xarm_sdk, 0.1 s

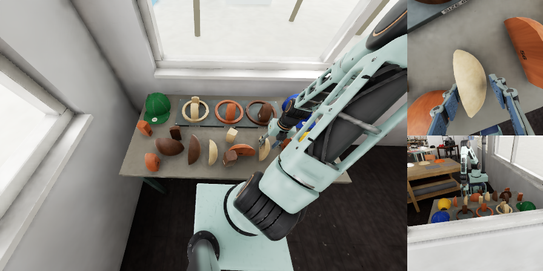R 354 -200 76, -1 0 -100, -18 -98 0, 60. Base. Camera -11 137 731, 53 2 -85, 4 -100 0
arm.set_servo_cartesian([353.6, -200.2, 75.6, -179.9, 0.5, -10.1])
arm.set_gripper_position(369)
base.move(0.0, 0.0, 0.0)

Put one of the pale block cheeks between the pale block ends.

arm.set_servo_cartesian([353.7, -200.6, 63.3, -180.1, 0.2, -10.1])
